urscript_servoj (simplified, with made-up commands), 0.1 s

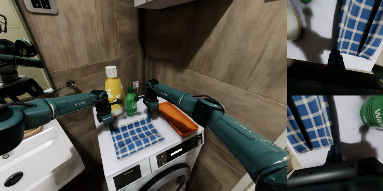R joints 76 21 -73 44 -105 88 -77, 624 -227 904, -1 4 -100, 99 13 0, 3. L joints 92 0 -117 46 -63 66 -42, 592 2 905, 3 -15 -99, -99 -14 -1, 3. Torso joints 418. Base. Camera 116 -27 1370, 82 -26 -51, -30 -95 0
right: servoj([1.3212, 0.3724, -1.2699, 0.7645, -1.8385, 1.5344, -1.3464])
right: rq_move(249)
left: servoj([1.6072, 0.0009, -2.0465, 0.8026, -1.1008, 1.1463, -0.7368])
left: rq_move(249)
set_torso([0.418])
set_base([0.000, 0.000, 0.0000])

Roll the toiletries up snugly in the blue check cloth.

right: servoj([1.3308, 0.5332, -1.2470, 1.0867, -1.8046, 1.6335, -1.1935])
right: rq_move(243)
left: servoj([1.7452, 0.0919, -2.0556, 1.0899, -1.1023, 1.1220, -0.5739])
left: rq_move(242)
set_base([0.000, 0.000, 0.0002])
